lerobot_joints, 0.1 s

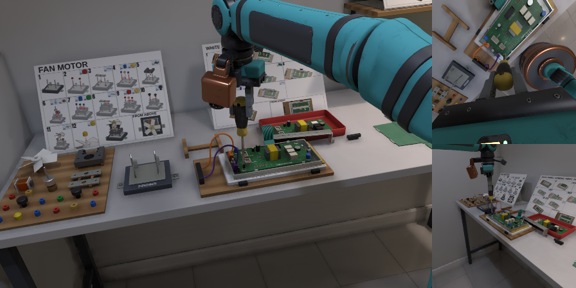R joints -29 -3 91 -1 91 -130, 559 275 216, 3 -1 -100, -35 -94 0, 31. Camera -210 266 566, 86 9 -50, 5 -100 -8
{"j1.pos": -29.4, "j2.pos": -2.9, "j3.pos": 90.8, "j4.pos": -1.3, "j5.pos": 90.7, "j6.pos": -130.1, "grip.pos": 28}

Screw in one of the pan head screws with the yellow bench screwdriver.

{"j1.pos": -29.7, "j2.pos": -2.4, "j3.pos": 90.6, "j4.pos": -1.8, "j5.pos": 91.3, "j6.pos": -96.9, "grip.pos": 0}
